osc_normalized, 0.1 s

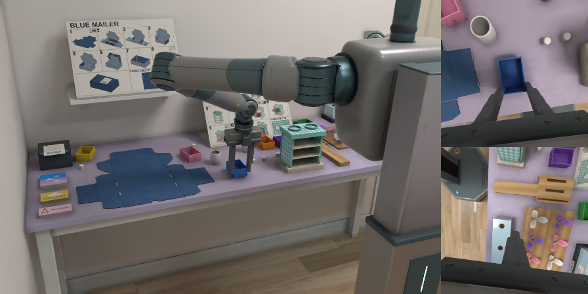R 570 -324 218, 0 0 -100, 100 -2 0, 0. L 494 259 38, 11 0 -99, -1 -100 0, 56. Base. Camera -877 820 762, 87 -30 -39, -33 -95 1

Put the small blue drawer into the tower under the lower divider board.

[0.000, 0.000, 0.000, 0.000, 0.000, 0.000, 1.00, -0.018, -0.019, 0.075, 0.000, 0.000, 0.000, 0.16, 0.000, 0.000, 0.000]
